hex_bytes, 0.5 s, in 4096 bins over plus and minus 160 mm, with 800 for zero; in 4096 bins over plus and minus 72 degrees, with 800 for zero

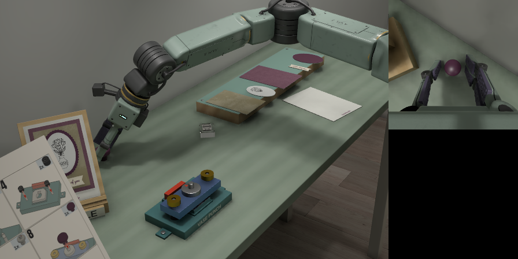R -237 627 1069, -56 83 4, 7 0 100, 53. Base. Camera 660, -2 48 88, 100 4 0

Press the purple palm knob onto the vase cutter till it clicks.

8088028088017FF7FFC9F800800800
